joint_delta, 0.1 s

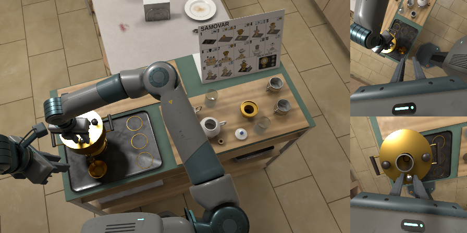R joints 103 -2 -103 90 -77 77 108, 528 140 227, 0 0 -100, -33 -95 0, 33. L joints 133 47 -82 133 -50 85 -144, 355 150 497, 14 -20 -97, -82 -58 0, 26. Torso joints 753. Base. Camera 52 -95 1294, 40 -12 -91, -29 -96 0

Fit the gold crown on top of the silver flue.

R520506516503519517497500 L500500500500500500501500 B500500500
